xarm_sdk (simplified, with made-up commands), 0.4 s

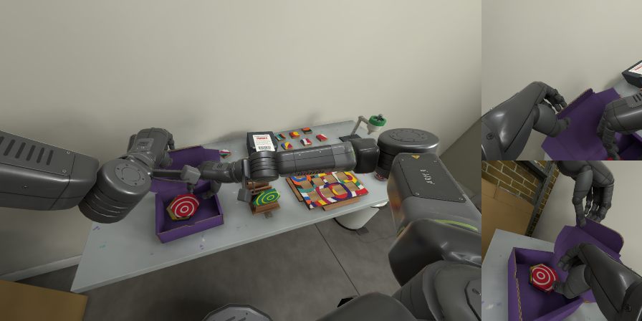R 445 -35 101, 14 48 -87, 56 68 47, 28, tips 14 23 125, 21 66 126, 4 66 125, -12 66 122, -28 69 110. L 492 13 231, 55 -14 -82, -80 20 -57, 21, tips 15 -28 124, 21 -64 125, 4 -63 124, -14 -63 122, -27 -62 109. Base. Camera 93 -30 545, 67 -27 -69, -36 -93 2
right.set_servo_cartesian([445.1, -34.7, 100.6, 151.5, -9.9, 145.8])
right.set_gripper_position(245)
right.move_thumb(13.8, 23.3, 125.0)
right.move_index(20.9, 66.0, 125.6)
right.move_middle(3.8, 66.0, 124.9)
right.move_ring(-12.5, 66.2, 121.6)
right.move_little(-27.6, 68.9, 109.6)
left.set_servo_cartesian([491.7, 13.1, 231.3, -145.3, -0.2, -104.3])
left.set_gripper_position(183)
left.move_thumb(15.5, -28.1, 124.0)
left.move_index(21.4, -64.2, 125.2)
left.move_middle(4.3, -63.3, 123.8)
left.move_ring(-13.5, -62.6, 121.8)
left.move_little(-27.2, -62.2, 109.5)
base.move(0.0, 0.0, 0.0)

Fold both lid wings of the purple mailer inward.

right.set_servo_cartesian([420.4, -123.7, 134.2, 153.9, -19.5, 131.5])
right.set_gripper_position(207)
right.move_thumb(14.6, 26.8, 124.2)
right.move_index(20.9, 66.1, 124.9)
right.move_middle(3.8, 66.1, 124.6)
right.move_ring(-12.5, 66.1, 121.7)
right.move_little(-27.6, 68.8, 109.6)
left.set_servo_cartesian([476.0, 59.9, 256.5, -152.4, -8.6, -102.1])
left.set_gripper_position(205)
left.move_thumb(15.3, -28.1, 124.2)
left.move_index(21.4, -66.2, 125.2)
left.move_middle(4.3, -65.4, 124.8)
left.move_ring(-12.5, -66.7, 122.2)
left.move_little(-27.2, -68.2, 109.5)
base.move(0.1, -0.2, 0.0)
